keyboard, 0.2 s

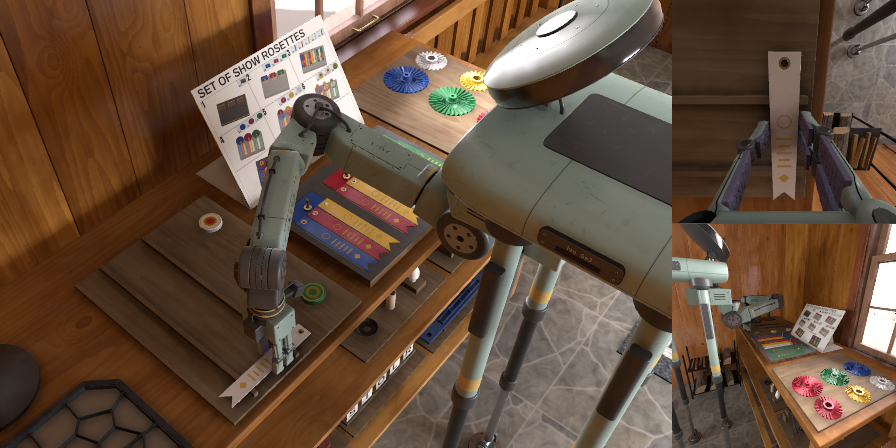R -119 1096 713, 0 100 0, 76 0 -65, 38. Base. Camera 1132, 0 72 69, 100 0 0

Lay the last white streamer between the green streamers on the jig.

> d1 w1 x9
